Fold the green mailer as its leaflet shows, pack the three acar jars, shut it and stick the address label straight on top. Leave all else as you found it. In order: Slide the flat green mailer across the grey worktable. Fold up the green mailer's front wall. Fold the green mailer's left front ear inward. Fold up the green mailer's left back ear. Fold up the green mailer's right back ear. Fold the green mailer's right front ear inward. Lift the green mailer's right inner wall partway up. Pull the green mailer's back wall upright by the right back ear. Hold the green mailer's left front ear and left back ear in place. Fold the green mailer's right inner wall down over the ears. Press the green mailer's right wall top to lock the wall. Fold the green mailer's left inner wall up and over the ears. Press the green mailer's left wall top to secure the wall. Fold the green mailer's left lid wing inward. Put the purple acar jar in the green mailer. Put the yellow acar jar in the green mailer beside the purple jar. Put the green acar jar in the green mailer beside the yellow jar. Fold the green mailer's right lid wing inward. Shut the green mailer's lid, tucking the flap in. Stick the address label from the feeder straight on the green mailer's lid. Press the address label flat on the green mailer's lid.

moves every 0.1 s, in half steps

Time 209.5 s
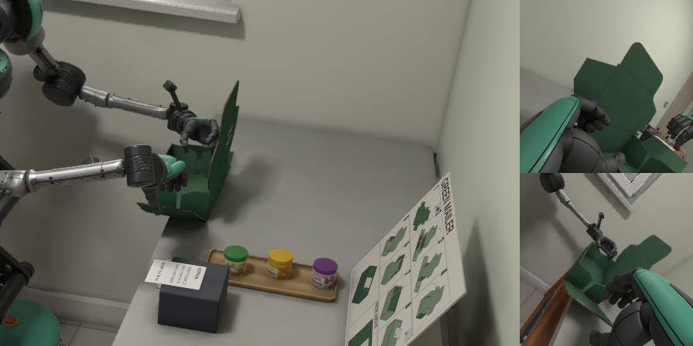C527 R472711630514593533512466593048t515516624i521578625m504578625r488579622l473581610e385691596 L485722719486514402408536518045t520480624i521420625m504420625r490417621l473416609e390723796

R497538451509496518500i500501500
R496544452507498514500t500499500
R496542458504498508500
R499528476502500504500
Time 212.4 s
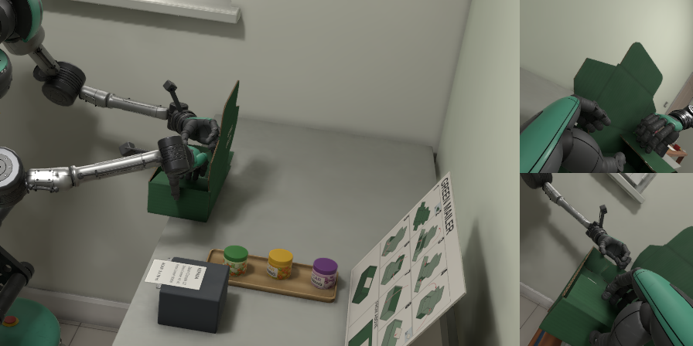C527 R480725673504595529514470594046t515516624i521576625m504578625r488577622l473580610e399698613 L485722719486514402408536518045t521480624i521420625m504420625r490417621l473416609e390723796

R505514510479500503500t501512498i500494499m500497500r500495500l500494500
Rt500507499i500499500m500499500
hold
hold
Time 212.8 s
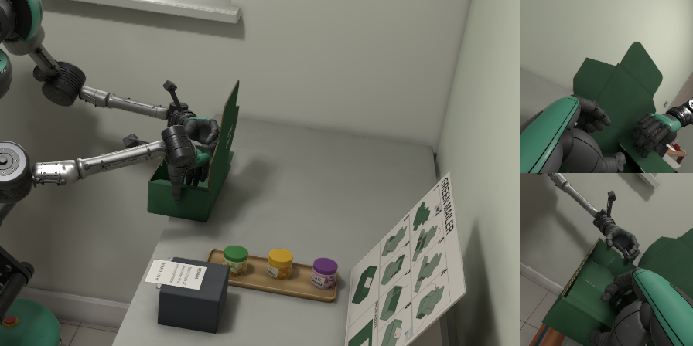C527 R480726673503598520515480597044t515516624i521574625m504576625r488573622l473574610e401696614 L485722719486514402408536518045t521480624i521420625m504420625r490417621l473416609e390723796

R503504503t500504500i500501500
R504512501496500502500t500507499i499500500
R507532501485500503500
R510546498473500504500i500499500
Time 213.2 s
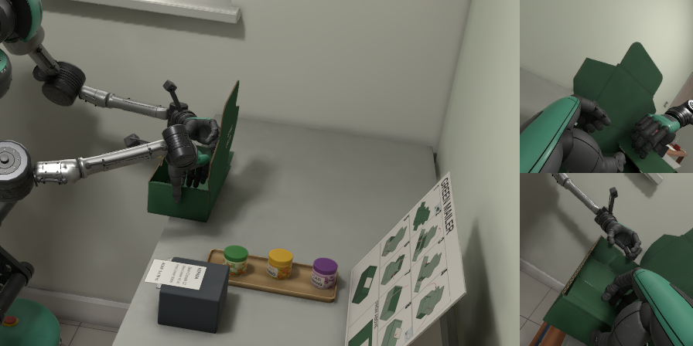C527 R480728673502599516515484598043t515517624i520574625m504576625r488572622l473574610e402696615 L485722719486514402408536518045t521480624i521420625m504420625r490417621l473416609e390723796

R507546495473500504500
R504534493479500503500t500506500i500496500m500498500r500498500l500498500
R501522490487500502500t500507500i500495500
R501510490t501507500i500494500m500497500r500497499l500498500
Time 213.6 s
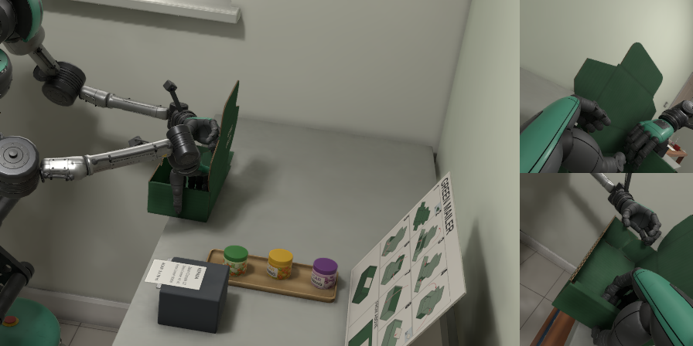C527 R481735671500600501515499599035t515523624i521572625m504575625r488571622l472572610e404695617 L485722720486514402408536518045t521480624i521420625m504420625r490417621l473416609e390723796

R501504490t501507499i500493499m500496500l500497500
R501502490t500507499i500492499m500495500r500499500l500496500
R501502490t500507498i500491498m500495499l500496500
R501500490t500507499i500490498m500496500
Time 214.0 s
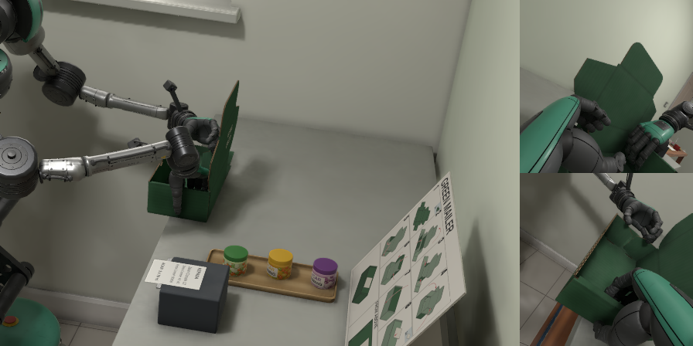C527 R481736670500600500515500599025t516530623i521569625m504570625r488570621l472568610e404695616 L485722720486514402408536518045t521480624i521420625m504420625r490417621l473416609e390723796

R502498491t500508498i500488497m500495499r500499500l500498500
R502498494t500508498i500487497m500494499r500498500l500498499
Rt500509497i499486496m500493498l500498499
Rt501510497i499485496m500493498r500498499
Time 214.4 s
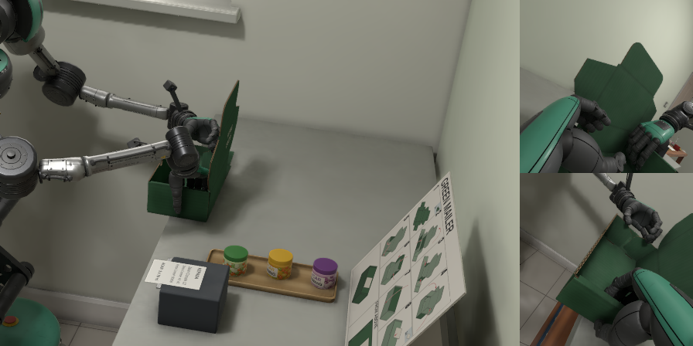C527 R481735670500600501515499599022t516531623i521568625m504569625r488569622l472565609e403695616 L485722720486514402408536518045t521480624i521420625m504420625r490417621l473416609e390723796

Rt501511497r500497499
Rt501512497i500485496m500493498
Rt501514496i500484496r500498500
Rt501515495
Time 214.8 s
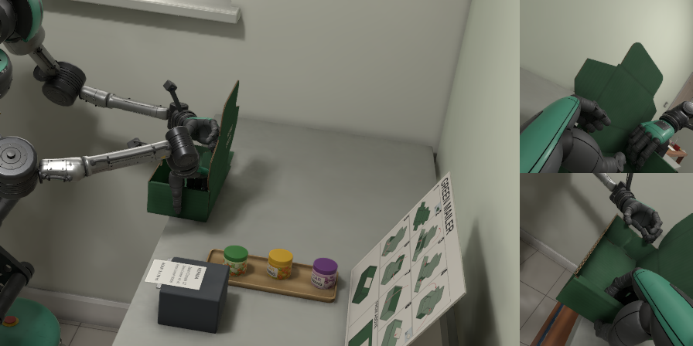C527 R480735669500600501515499599021t516532623i521568625m504568625r488568621l472565609e403695616 L485722720486514402408536518045t521480624i521420625m504420625r490417621l473416609e390723796

Ri499483495m501492498
Rt501516494m501492497r500497499
Rt501517494i499482494
R502500494t501518494m500492497
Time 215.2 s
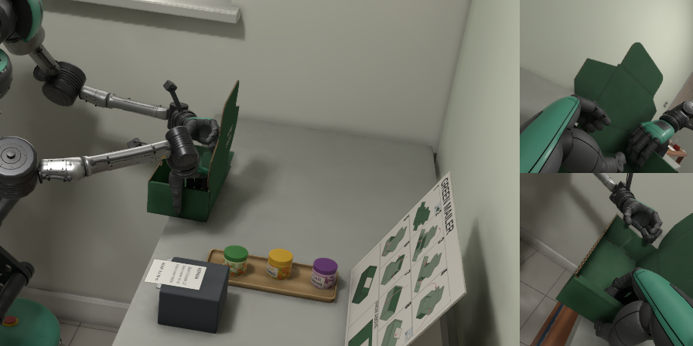C527 R480735669500600501515499599020t516532623i521567625m505568625r488567621l472565609e403695616 L485722720486514402408536518045t521480624i521420625m504420625r490417621l473416609e390723796

Rt501519493i499481494m500492497
Rt502522492i499480493m500490497l500498500
hold
Rt502522491i500481493m500491497r500498500l500497500
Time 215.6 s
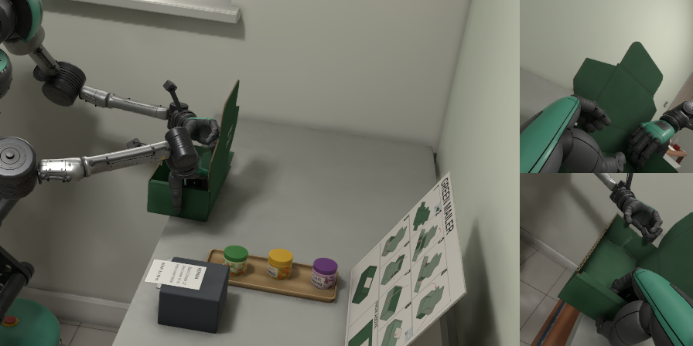C527 R480735668500600500515500599010t515537622i520561624m504562623r488565620l472563609e403695615 L485722719486514402408536518045t521480624i521420625m504420625r490417621l473417609e390723796

hold
Rt502520492i500485495l500498500
Rm500496499r500498500l500498500
Rt502520492i499486495l500498500
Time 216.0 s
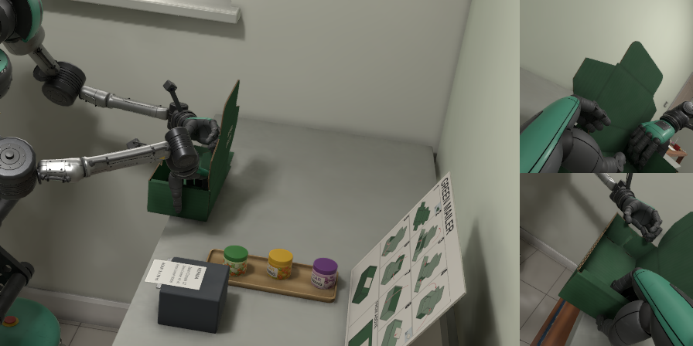C527 R480735668500600500515500599005t516538622i521557624m504558623r488563621l472560609e403694615 L485722719486514402408536518045t521480624i521420625m504420625r490417621l473417609e390723796

Rt502521491i499485494m500495499l500497500
Rt502522491r500498500
Ri499484494m500494499
hold
hold
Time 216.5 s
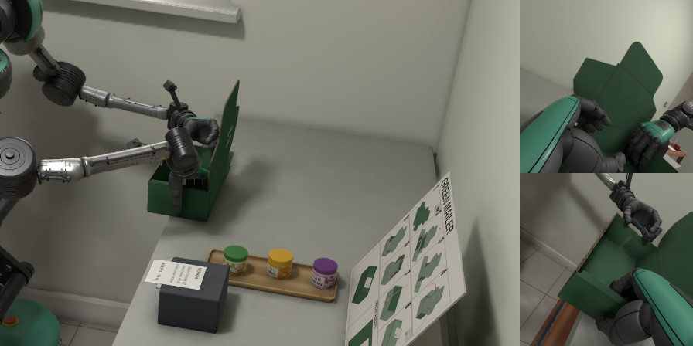C527 R481735668500600500515500599004t516538623i523556624m504557624r488561620l472558609e403694615 L485722719486514402408536518045t521480624i521420625m504420625r490417621l473417609e390723796

Rt502524489i497485493r500498500l500499500
hold
hold
R502510504
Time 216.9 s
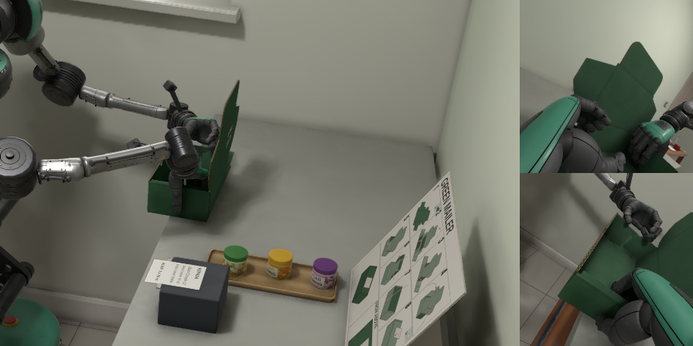C527 R480735668500600500515500599004t516538623i520556624m504557624r488559620l472558609e403694615 L485722719486514402408536518045t521480624i521420625m504420625r490417621l473417609e390723796

R502520504t502522491i500486494m501496498r500499500l501499500
Rt501519493i500488495m501497498
Rt501513496i499491497m500498499
R503514503t500505499i499497499m500499500
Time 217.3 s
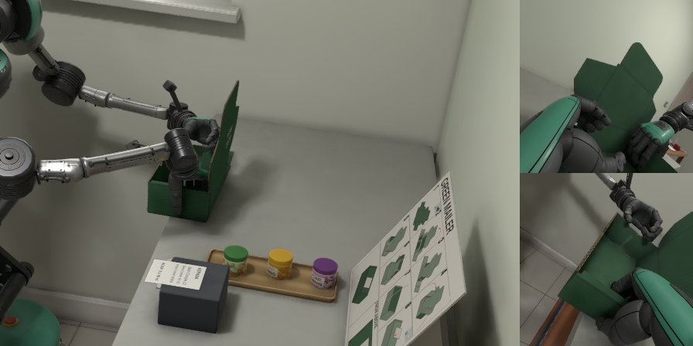C527 R481736668501600501515499599005t515537623i521556624m504557623r488558621l473557609e403695616 L485722719486514402408536518045t521480624i521420625m504420625r490417621l473417609e390723795

R503512503t500500499i499501500m499501501r500501500l499501500
Rt500500499i500502500m500502500r500502500l499502500
R502504501t500499499i500502500m500502500r500503500l499503500
Rt500499500i500502500m500503500r500503500l500503500
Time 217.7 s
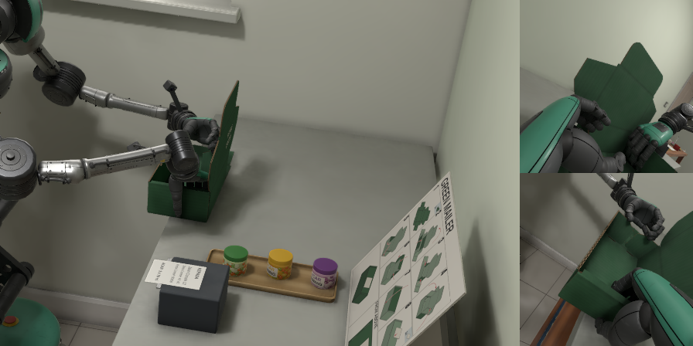C527 R481737669500600500515500599009t515534623i520558624m504559624r488560620l472559609e403695616 L485722719486514402408536518045t521480624i521420625m504420625r490417621l473417609e390723796

R502494501i500502500
R502466501e506480492
R503436500
R503424500
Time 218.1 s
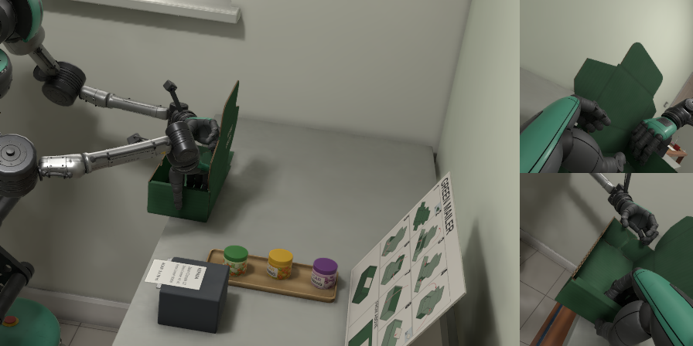C527 R481730669500600500515500599013t515533623i520560624m504561624r488562621l472561609e404692614 L485722719486514402408536518045t521480624i521420625m504420625r490417621l473417609e390723796

R503430500
R503440497499500502500
R503450497t500500501i501500501m500500501r500500501l501501500
R501472498i501501501m500501501r500498501
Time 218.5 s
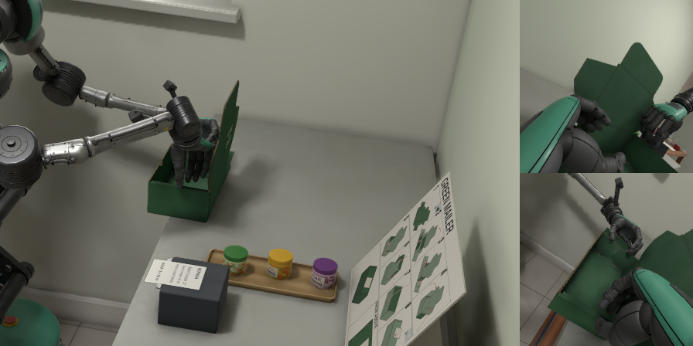C527 R480717668500600500515500599013t515533623i521560625m504561624r488562621l472561609e406687614 L485722719486514402408536518045t521480624i521420625m504420625r490417621l473417609e390723796

Rt501509498i500496499m500498500r500495501l500498500
R503504503t500503500i500496500m500496500r500497500l500496500
Rt500502501r500495500l500495500
R503504503t499500502i500497501m500496501r500495500l500495500
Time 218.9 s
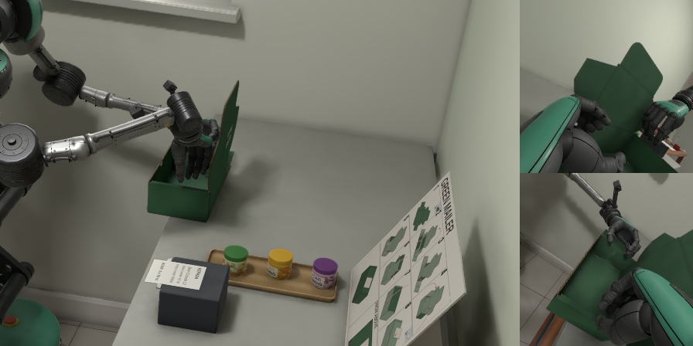C527 R481716669500600500515500599006t515537624i521557625m504558625r488558622l472558609e406687614 L485722719486514402408536518045t521480624i521420625m504420625r490417621l473417609e390723796

Rt500503500i500496500m500496500r500495500l500495500
Rt500505500i500495500m500495500r500495500
Rt500505500m500497500r500497500
Rt501510497i499494498m500498499
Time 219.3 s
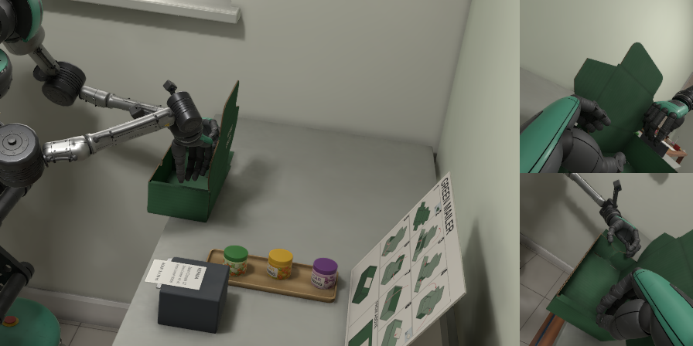C527 R481716669500600500515500599000t515541625i521553626m504553625r488551622l472553609e406687614 L485722719486514402408536518045t521480624i521420625m504420625r490417621l473417609e390723796

R497510500t502520491i499488495m501494497
R496520499t503522490i499487494m501494497
R496526499t502511496i499491497m500497499
R501526498t501501499i499497499m500500501
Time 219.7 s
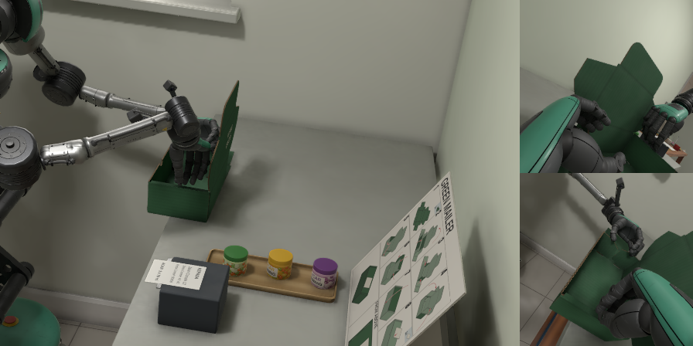C527 R479719668500600500515500599000t515545623i522552626m504551624r488551622l472553609e405688614 L485722719486514402408536518045t521480624i521420625m504420625r490417621l473417609e390723796

R503524500t500500499i500497499
R501528498t500501499i500497499m500501501r500496500l500496500
Rt501506498i500496498
R502522494i499496499
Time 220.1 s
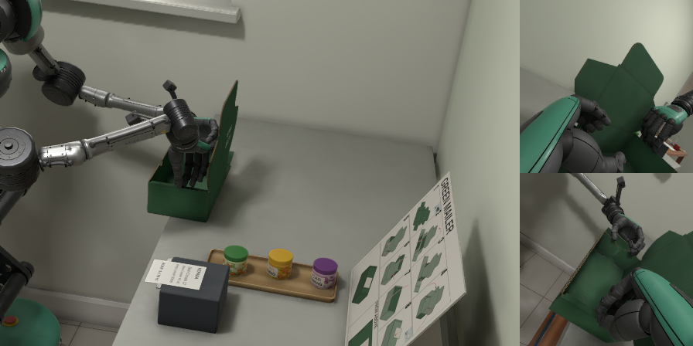C527 R480720669501600500515499599000t514542623i522551625m504549622r488548622l472550609e404689614 L485722720486514402408536518045t521480624i521420625m504420625r490417621l473417609e390723795

R502496491t501503499i499499499m500504502r500502500l500501500
R502472488t501498501i500502500m500506503r500507500l500505500
R502470491t500494501i500505500m500507502r500510501l500508500
R501482496r500507500 Lr497502500
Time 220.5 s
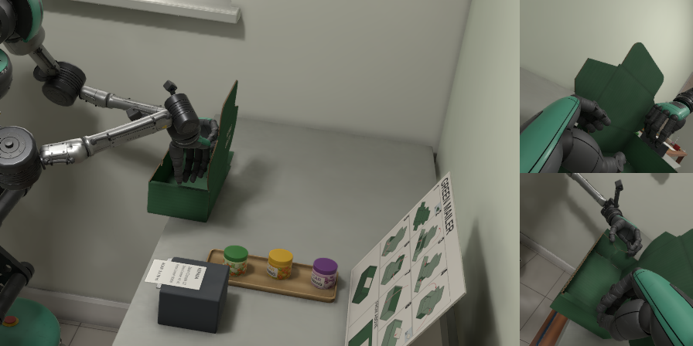C527 R479716667500600500515500599000t515540624i521554626m504555625r488554622l472554609e405688613 L485722719486514402408536518045t521480624i521420625m504420625r490417621l473417609e390723796

Rr500504500l500506500
hold
hold
hold
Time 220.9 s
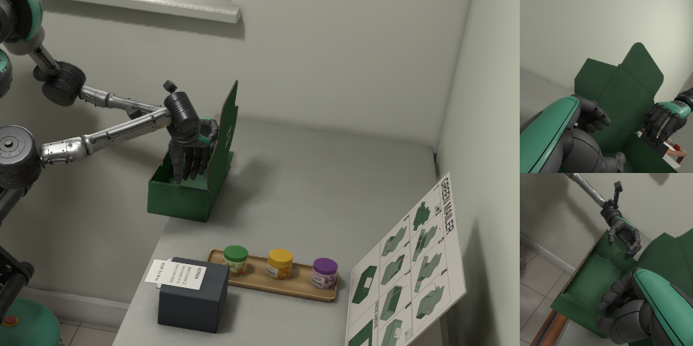C527 R479716667500600500515500599006t515537624i521557626m504557625r488558622l472560609e405687613 L485722719486514402408536518045t521480624i521420625m504420625r490417621l473417609e390723796

R506496521500500497500t500496500i500504500m500504500r500504500l500504500 L501500498e502494510
R510492540500500494500t500497500i500502500m500502500r500502500l500502500 L501484498e504488517
R513490550500500494500t501493500i500507500m500507500r500507500l500507500 L500466500
R511490549500500494500t501498500i500502500m500502500r500502500l500502500 L497456503500502500500
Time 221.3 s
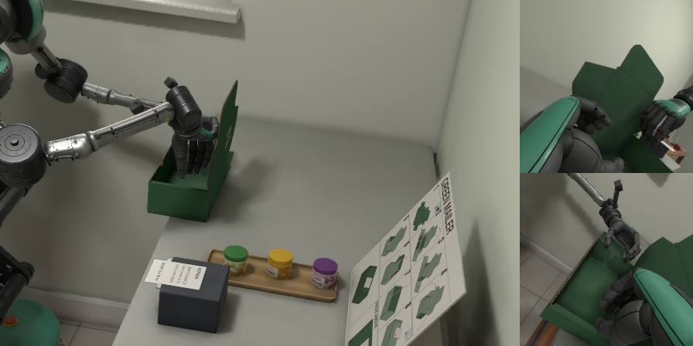C527 R481714673503600500515500599013t515533624i521561626m504561625r488561622l472564609e407687616 L485719719486514402408535518050t516485624i521420625m504420625r488419621l473417609e391721798

R510490547498500493500t500494500i500506500m500506500r500506500l500506500 L493472518508502488500i500499500
R508492543498500493500t500498500i500502500m500502500r500502500l500501500 L492496535518500476500t500501500
R509498539500500494500t500493500i500507500m500507500r500507500l500506500e510494513 L491510545522500471500
R508504533501500493500t500498500i500502500m500502500r500502500l500502500 L490512546523500470500
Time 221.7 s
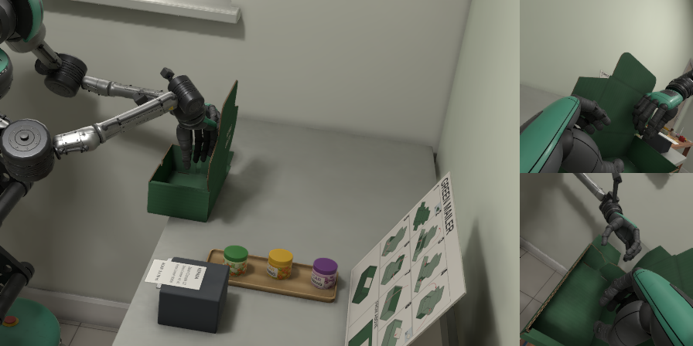C527 R483713683507600499515500599024t515528624i521566626m504567625r487567622l472569609e410686620 L484717725488526404413545523051t515486624i521420625m504420625r487419621l473417609e390719802

R508514522501500493500t500493500i500506500m500506500r500506500l500506500 L490514546523502470500
R506520515500500494500t500498500i500501500m500501500r500501499l500502500 L488514545523502470500
R504530508498500493500t500493500i500506500m500506500r500506499l500507500 L489514543522500471500
R503536503498500493500t500498500i500502500m500502500r500502500l500502500 L489514543520500470500
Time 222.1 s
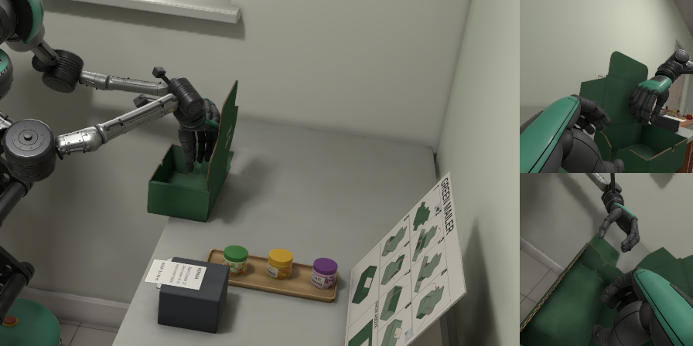C527 R485717686511599498515500599034t515522624i521571626m504571626r487572621l472574609e410687621 L482720735495543410425558531052t515486624i521420625m504420625r487419621l473417609e387718806

R503542497501500493500t500493500i500507500m500506500r500507500l500506500 L489514543523502470500e486488520
R501544493501500493500t500498500i500502499m500501499r500502500l500501500 L489514543523502470500e485486521
R501548490500500494500t500494500i500506499m500506499r500506500l500506500 L488512545523500470500
R501552490498500493500t500498500i500501500m500502500r500501500l500502500 L487516544523500470500
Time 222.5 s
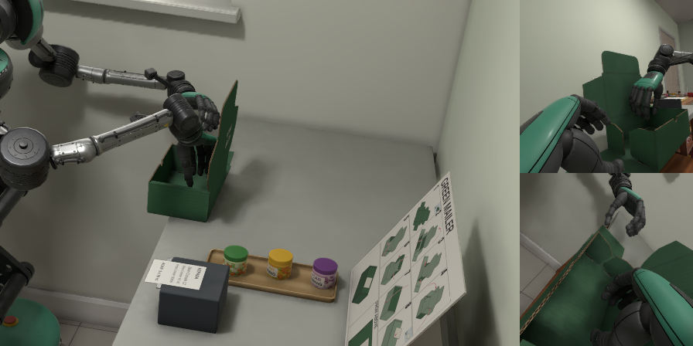C527 R486726685516599498515500599044t515517624i521577625m504576625r487577621l472579609e407692620 L480724745506556418439567542052t515486624i521420625m504420625r487419621l473417609e383715810

R501558493t500494500i500506500m500507500r500506500l500506500 L489514543523502470500
R501562496500500497500t500489500i500510500m500510500r500510500l501507500 L489516543522502471500
R501548498i500510500m500510500r500511500 L488516545522500471500
R500532500l501503500 L487516544522500471500
